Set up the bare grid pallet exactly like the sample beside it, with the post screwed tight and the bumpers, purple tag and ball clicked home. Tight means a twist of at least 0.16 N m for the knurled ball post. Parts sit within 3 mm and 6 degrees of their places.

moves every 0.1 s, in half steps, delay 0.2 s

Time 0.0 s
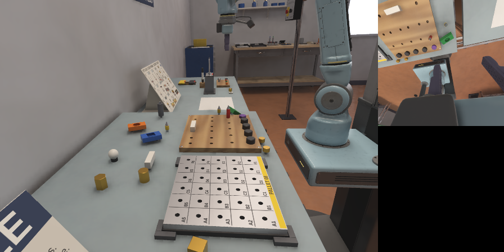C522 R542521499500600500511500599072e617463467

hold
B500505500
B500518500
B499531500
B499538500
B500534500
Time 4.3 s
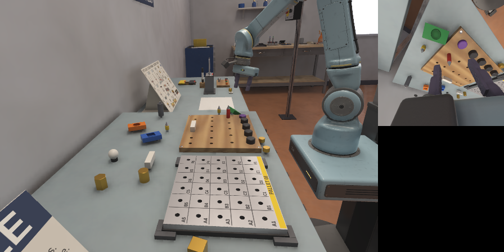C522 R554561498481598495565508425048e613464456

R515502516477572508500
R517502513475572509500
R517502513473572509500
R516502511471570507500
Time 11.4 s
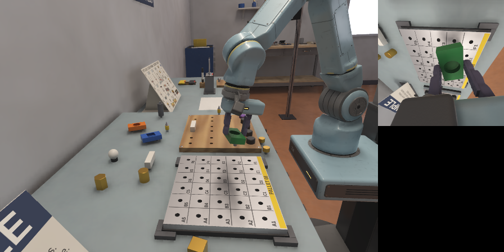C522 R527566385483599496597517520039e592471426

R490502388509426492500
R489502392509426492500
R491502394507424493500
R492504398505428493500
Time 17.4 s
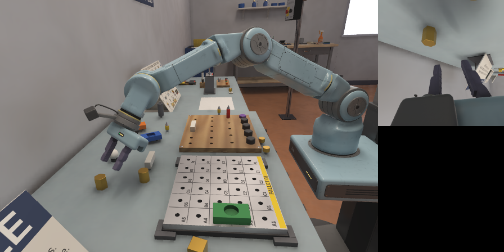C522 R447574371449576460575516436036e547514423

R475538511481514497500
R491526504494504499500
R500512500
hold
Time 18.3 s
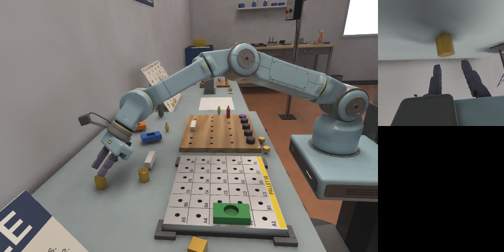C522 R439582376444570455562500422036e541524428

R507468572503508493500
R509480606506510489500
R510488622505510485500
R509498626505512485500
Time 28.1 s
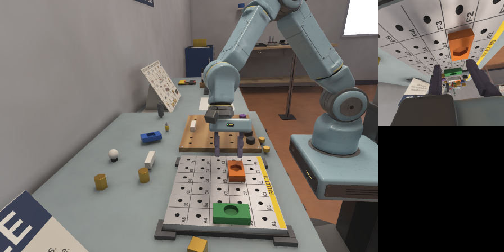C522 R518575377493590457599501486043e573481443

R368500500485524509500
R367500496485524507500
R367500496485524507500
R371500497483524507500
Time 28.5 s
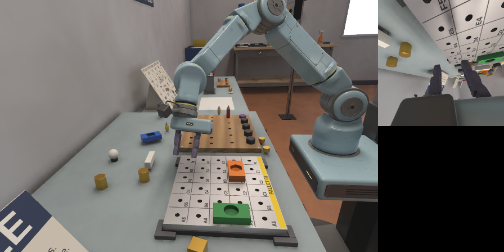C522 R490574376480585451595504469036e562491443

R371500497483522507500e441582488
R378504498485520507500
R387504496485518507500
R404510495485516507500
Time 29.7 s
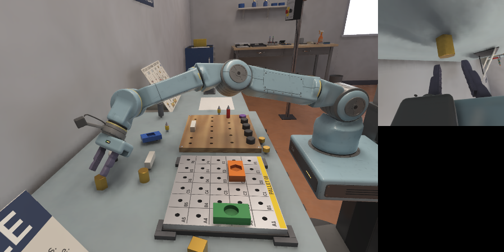C522 R438583375458570442581500441036e536536430

hold
R502510500500502500500
R502520500
R500526500
R500528500
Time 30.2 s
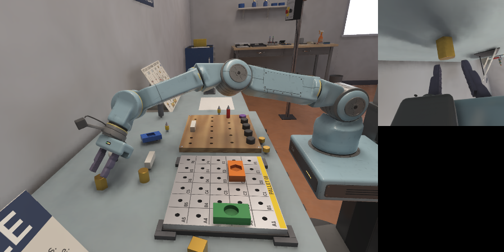C522 R438584375457570442580500441036e536536430

R500528500
R500526500
R502518500
R506508497
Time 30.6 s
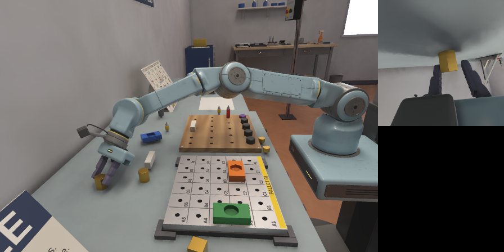C522 R438590375457570442580500441036e536538431

R504502497
hold
R500502500498500500483
hold
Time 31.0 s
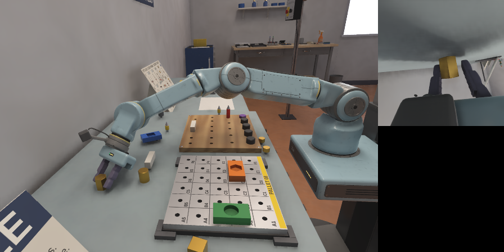C522 R439592374457570442580500441036e536539431

hold
hold
hold
hold
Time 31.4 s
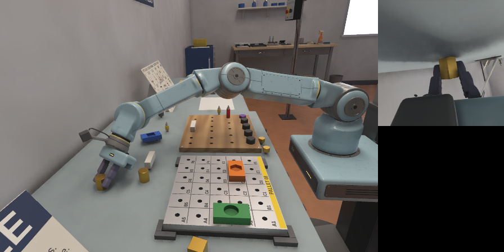C522 R439592375457569442580500441027e536539432

R500500500500500500490
hold
hold
hold
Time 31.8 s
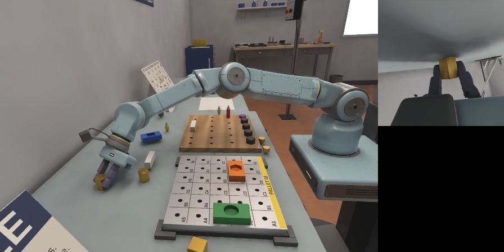C522 R439592374457569442580500441027e536539432

hold
R500482500
R506462499
R534438498502494500500
R565426500504488499500
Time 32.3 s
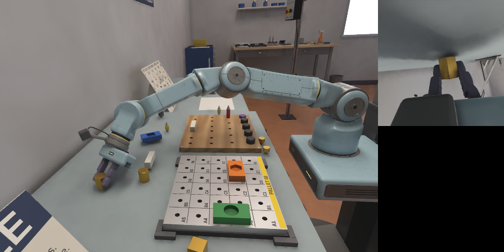C522 R439590374457569442580500441027e536538432

R588422502502486500500e542390553
R602430500502482498500
R614446500502480498500
R624466498502478498500
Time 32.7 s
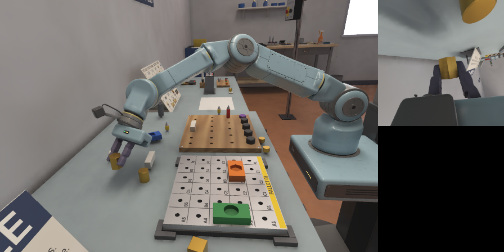C522 R454575374462570440585501448027e542519439

R630486499502476498500
R630496499502476498500e546450555
R630500497500476498500
R632500498498476498500
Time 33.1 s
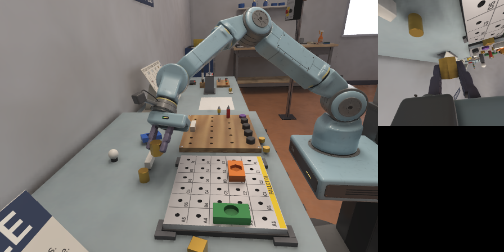C522 R481568374473571435593501462027e555500450

R630500499498476498500
R630504499498478498500
R616516499498480500500
R597532499496482501500
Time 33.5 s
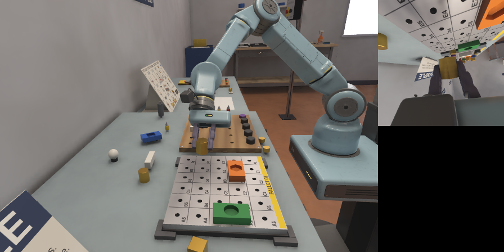C522 R509568374485571431598500479027e564492461

R565536498496488499500
R531530501498494498500
R508518501
hold
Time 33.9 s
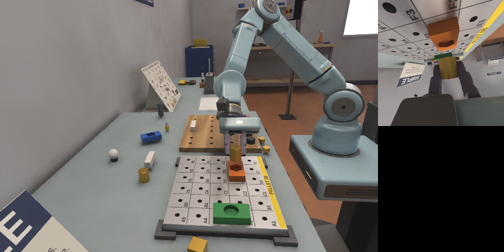C522 R528575374492569428599500489027e567492468

R500500500
hold
hold
R498508500500500498500
R496516501
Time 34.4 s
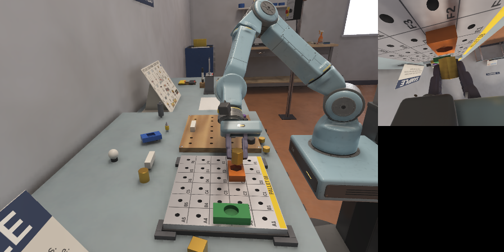C522 R528576374493569428600500490027e566493468

R498516498
R500510500
R500508500
R500508500
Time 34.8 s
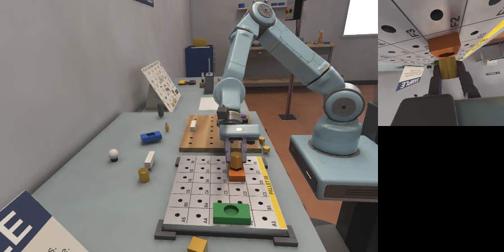C522 R528579374493569428600499490027e564495468

R500508500
R500508500
R500510500
R500508502
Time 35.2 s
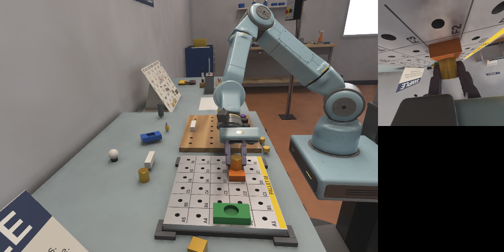C522 R527581374493569428600499490027e563497468

R500504502
hold
hold
R500504500500500500510
R500504500500500500506
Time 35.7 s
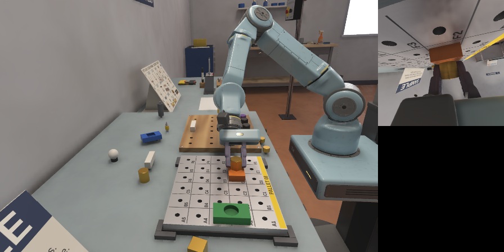C522 R527582374493569428600500490027e562498469

hold
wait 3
R498502500
R498498500
R498484500e508490501
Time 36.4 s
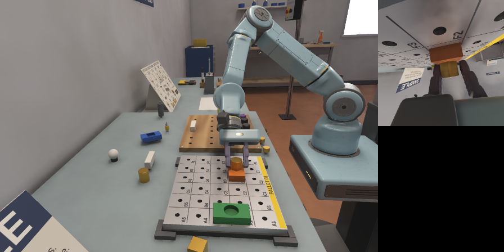C522 R527582374493569428600500490033e561498469

R498464500502500500500e518478501
R493444505503496504500e534464496
R484434515506490509500e542458494
R464448535516476521500e531468494
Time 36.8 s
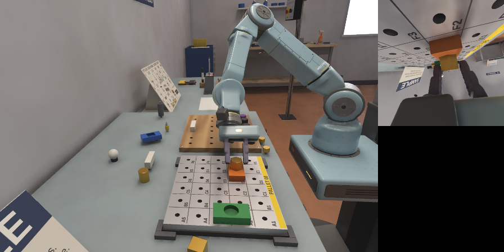C522 R527578374493569428600499490033e564495469

R443474553524460534515
R430492563530450539500
R427496568531444539500
R427498568531442535500
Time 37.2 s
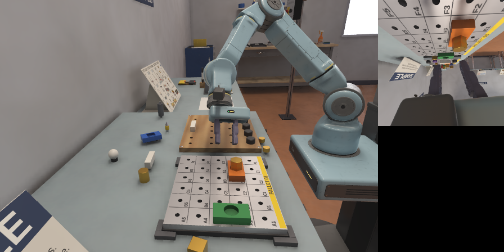C522 R519568381494576435598516509034e570489468

R427502570530440533500
R428502572532436531500
R428502572532436529500
R429504570531436525500
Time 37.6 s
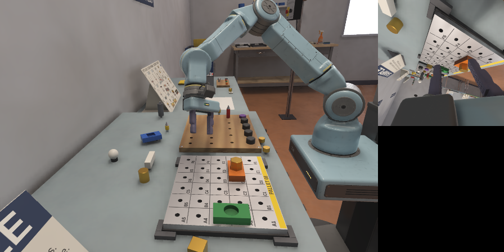C522 R503567396496587451577534554048e566493468

R432506571530434521500
R432506571529432515500
R432510573529432513500e458546481
R430528576528430511500e454556480
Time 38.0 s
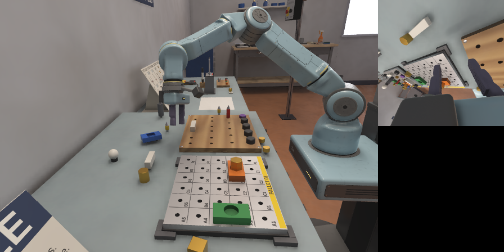C522 R488567412497596471533528590048e559500466

R434548573528432507500e453560476
R444566561525442502500e455564478
R459572544518458501500
R476556527510476500500
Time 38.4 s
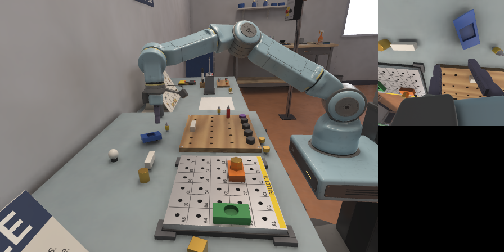C522 R473573429499600491481508598048e549511462

R491534508
R498516500
R500506500500498500500
hold
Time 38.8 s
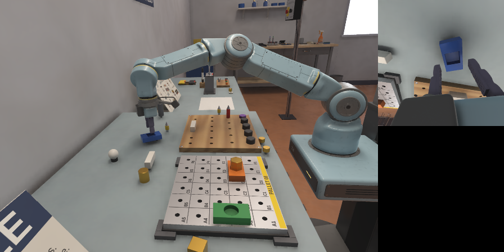C522 R467584435500600500462500592048e544520460

hold
hold
R498506502
R499512504
R499514504500498500500
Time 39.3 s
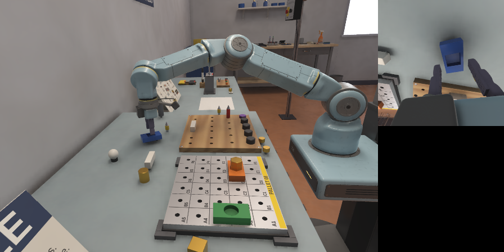C522 R467584435500600500461500592048e544520460

R499512504
R498514502
R500518500
R500518500
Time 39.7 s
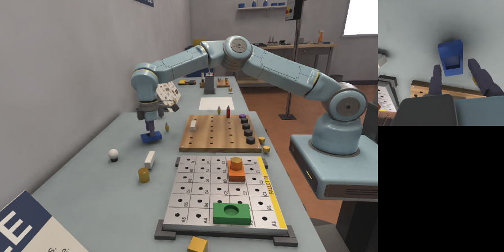C522 R467587436500600500460500592048e544521461

R500516500
R498512502
R499510504
hold
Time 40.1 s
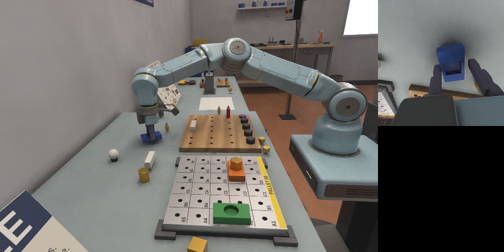C522 R467591436500600500460500592048e543523461

hold
R500500500500500500483
hold
hold
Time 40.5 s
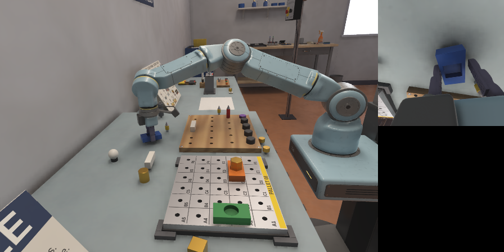C522 R467592437500600500460500592048e543523461

hold
hold
hold
hold
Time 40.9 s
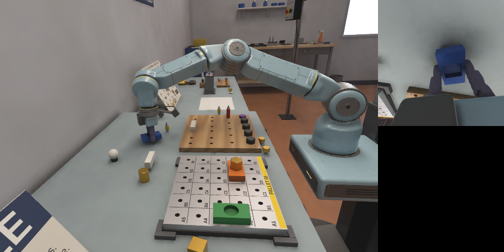C522 R467592437500600500460500592039e543523462

hold
R500482498
R507462493500498500500
R527440471500490502500
R549428446500480500500e532438498
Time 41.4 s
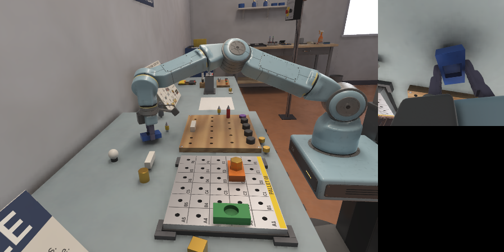C522 R467590436500600500460501592039e543523461

R570422424500474500500
R582430412500470500500
R587456407502466500500
R586480405500466498500
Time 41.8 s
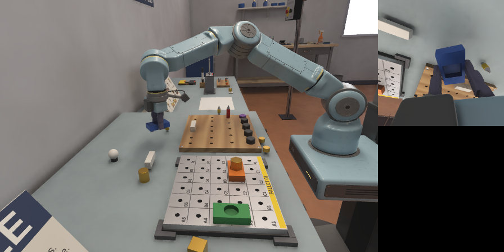C522 R479574423499600500446500584039e550510460

R585496407500466498500e521468484
R585500409500468500500e517476481
R585500407500468500500e515478473
R584500405500466500500e512480465
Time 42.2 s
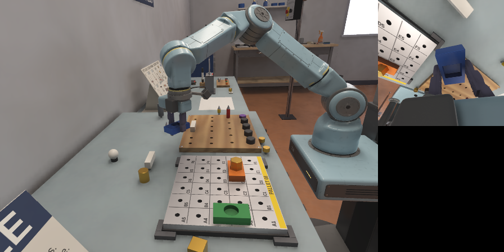C522 R498570403500600500426500567039e557498456

R584500405500466498500e509484460
R585500407500468498500e507488458
R585500407500466500500e506490454
R583500408500466500500e503494449
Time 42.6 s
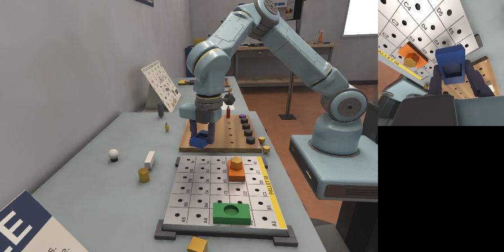C522 R517570382500600500412500547039e560494449

R583508408500468500500e500500443
R578520415500470500500e496508442
R570540424500472500500
R552552442500478500500
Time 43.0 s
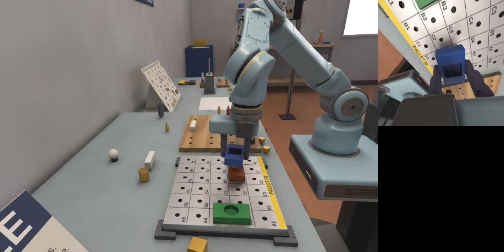C522 R535571362500600500403500523039e561493437

R528544466498488498500
R510526488
R500512500500500500500
hold
